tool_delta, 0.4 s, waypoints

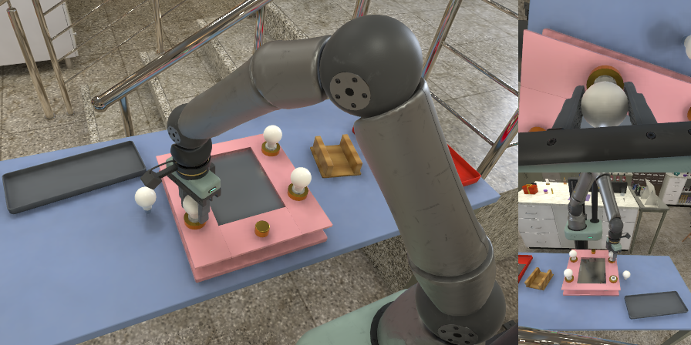R -81 662 534, 0 100 -1, -72 1 69, 46. Base. Camera 1626, 6 71 70, 100 -8 0

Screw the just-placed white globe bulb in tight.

R499500500500500575514
